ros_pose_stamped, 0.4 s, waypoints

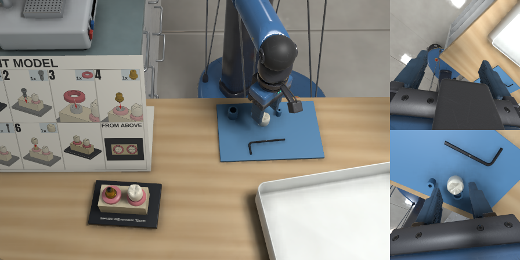R 331 -319 61, 0 0 -100, 12 -99 0, 48. L 638 -2 267, 0 0 -100, 0 -100 0, 94. Base. Camera 758 -809 1039, -42 28 -86, 56 83 -1
right_pose: {position: {x: 0.3314, y: -0.3191, z: 0.0609}, orientation: {x: -0.998, y: -0.060, z: 0.000, w: 0.000}}
right_gripper: {position: 0.0476}
left_pose: {position: {x: 0.6377, y: -0.0017, z: 0.2668}, orientation: {x: -1.000, y: 0.000, z: 0.000, w: 0.000}}
left_gripper: {position: 0.0940}
base: {forward: 0.0000, left: 0.0000, turn_left: 0.000}

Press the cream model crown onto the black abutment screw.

right_pose: {position: {x: 0.3325, y: -0.3198, z: 0.0318}, orientation: {x: -0.997, y: -0.083, z: 0.000, w: 0.000}}
left_pose: {position: {x: 0.6379, y: -0.0017, z: 0.2668}, orientation: {x: -1.000, y: 0.000, z: 0.000, w: 0.000}}
